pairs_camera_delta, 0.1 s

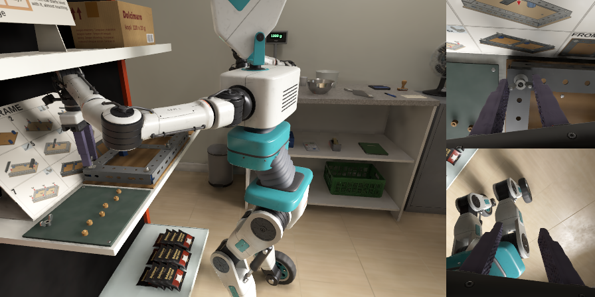R 129 -226 1323, 16 97 15, 86 -22 45, 56. L -431 34 835, 2 91 40, -5 -40 91, 37. Base. Camera 435, -1 -92 -40

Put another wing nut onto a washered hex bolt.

L: position x=+0 y=+2 z=+1 grip=-10
